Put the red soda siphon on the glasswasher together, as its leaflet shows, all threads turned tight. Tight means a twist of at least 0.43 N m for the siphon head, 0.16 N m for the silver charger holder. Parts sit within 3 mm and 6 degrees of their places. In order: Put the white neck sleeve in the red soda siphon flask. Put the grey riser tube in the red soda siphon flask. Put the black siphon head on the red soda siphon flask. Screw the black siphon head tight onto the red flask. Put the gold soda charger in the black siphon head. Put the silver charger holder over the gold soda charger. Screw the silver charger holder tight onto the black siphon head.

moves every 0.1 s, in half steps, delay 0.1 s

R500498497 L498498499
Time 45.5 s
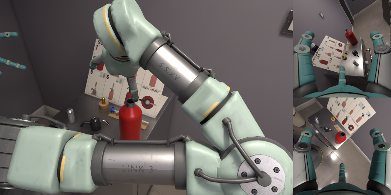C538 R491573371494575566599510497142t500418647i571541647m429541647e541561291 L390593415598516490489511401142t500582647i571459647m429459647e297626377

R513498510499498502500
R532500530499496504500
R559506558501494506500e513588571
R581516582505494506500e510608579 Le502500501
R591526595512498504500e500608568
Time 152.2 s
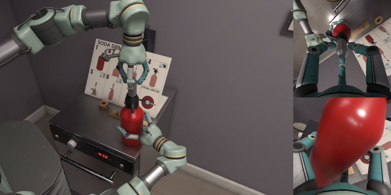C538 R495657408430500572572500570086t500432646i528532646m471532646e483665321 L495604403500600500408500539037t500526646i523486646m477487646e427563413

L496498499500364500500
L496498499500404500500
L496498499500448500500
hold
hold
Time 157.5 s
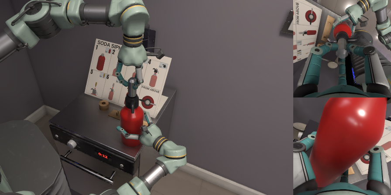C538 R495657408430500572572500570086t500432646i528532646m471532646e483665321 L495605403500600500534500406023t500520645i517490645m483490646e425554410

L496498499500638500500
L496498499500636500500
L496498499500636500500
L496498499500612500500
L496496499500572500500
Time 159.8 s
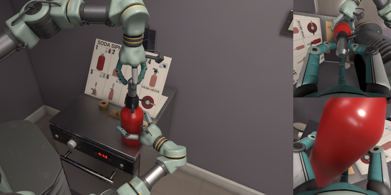C538 R496657408430500572572500570086t500432646i528532646m471532646e483665321 L495605403500600500541500409036t500526646i523487646m477487646e425555410

L496498499500358500500
L496498499500360500500e508516503
L496498499501360498500
L497498500501358498500
L496498499500358500500
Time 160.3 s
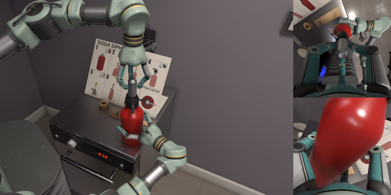C538 R496657408430500572572500570086t500432646i528532646m471532646e483664321 L495605403500600500599500487036t500526646i523487646m477487646e426557411

L496496499500358500500
L496498499500358500500
L496498499501358498500
L496498499501358498500
L496498499500360500500
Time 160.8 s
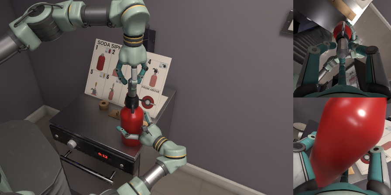C538 R495657408430500572572500570086t500432646i528532646m471532646e483664321 L495605403500600500562500578036t500526646i523487646m477487646e426558412

L497498500500360500500
L496498499500358500500e510520500
L496498499500358500500
L496498499500358500500
L497498500500358500500
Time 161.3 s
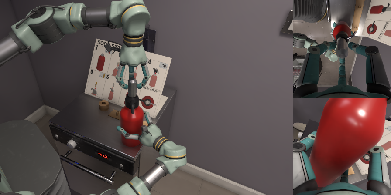C538 R495657408430500572572500570086t500432646i528532646m471532646e483665321 L495605403499600500476500597036t500526646i523487646m477487646e427560412

L497496500500358500500
L496496499501358498500
L496498499501360498500
L496498499500360500500
L496498499500366500500
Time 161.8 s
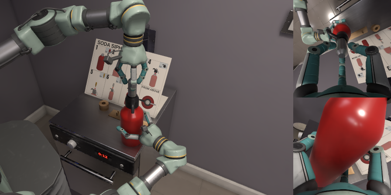C538 R495657408430500572572500570086t500432646i528532646m471532646e483665321 L495605403500600500402500520036t500526646i523487646m477487646e427563413

L496498499500404500500
L496498499501448498500
hold
hold
hold
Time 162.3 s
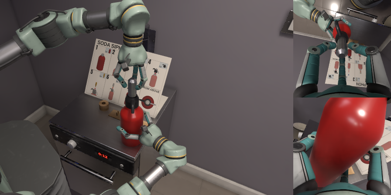C538 R495657408430500572572500570086t500432646i528532646m471532646e483665321 L495605403500600500405500468036t500526646i523487646m477487646e428564414

hold
Lt500495500i496502500m504502500
hold
Lt500495500i496502500m504502500
Lt500495500i496502500m504502500
Lt500501500i500499500m501501500
Lt500491496i488507494m512507494
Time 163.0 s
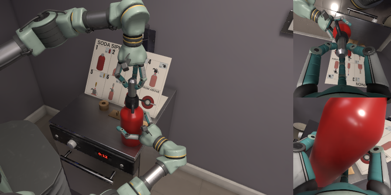C538 R495657408430500572572500570086t500432646i528532646m471532646e483665321 L495605403500600500405500468028t500522647i520488647m481489647e428564414

Lt500481490i476514485m523513485
Lt500480490i475515485m524514485
L496496499500522500500t500483491i477513486m521512487
L497496498500564500500i478512487m521512488
L496496499500604500500
L496496499500626500500t500483492
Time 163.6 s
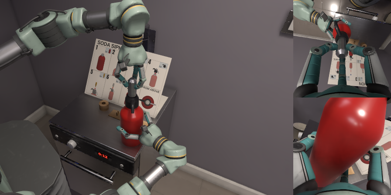C538 R495657408430500572572500570086t500432646i528532646m471532646e483665321 L495605403500600500402500480024t500520646i517489646m482491645e427564414

L496496499500634500500e502496494
L497496500500636500500i480515487m523510487
L497496500500636500500
L496496499500636500500
L496496499500636500500
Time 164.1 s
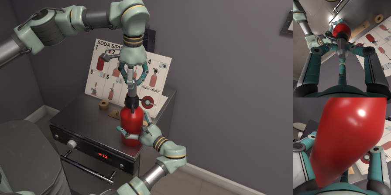C538 R495657408430500572572500570086t500432646i528532646m471532646e483665321 L495605403500600500433500574024t500520646i517489646m482490646e427561413

L496496499500636500500
L496496499500636500500
L496496499500636500500
L496496499500636500500
L496496499500638500500
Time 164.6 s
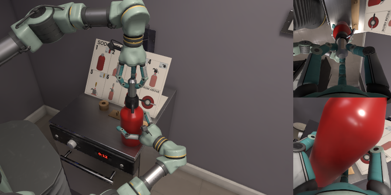C538 R495657408430500572572500570086t500432646i528532646m472532646e483665321 L495605403500600500515500599024t500520646i517489646m482490646e426559412

L496496499500636500500
L496498499500636500500
L496498499500636500500
L496496499500638500500
L496496499500638500500
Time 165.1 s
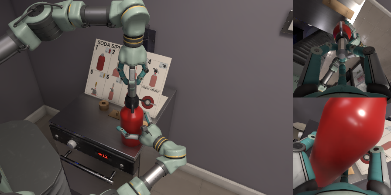C538 R495657408431500572572500569086t500432646i528532646m472532646e483665321 L495605403500600500594500533024t500520646i517489646m482490646e426557411

L496498499500636500500
L496498499500636500500i480515488m523510487
L496498499500636500500
L496498499500636500500
L496498499500636500500
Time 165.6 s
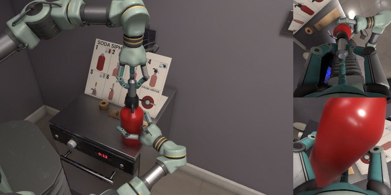C538 R495657408431500572572500569086t500432646i528532646m471532646e483665321 L495605403500600500579500439024t500520646i518490646m482490646e425555410

L496498499500636500500
L496498499500636500500
L497498500500636500500
L496496499500638500500
L494496501500638500500
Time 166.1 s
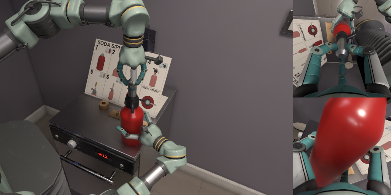C538 R496657408430500572572500570086t500432646i528532646m471532646e483665321 L495605403500600500494500400024t500520646i518490646m482490646e425554410

L494498501498636499500
L497498500498612499500
L497498500500570500500
L497496500500532500500
L496496499
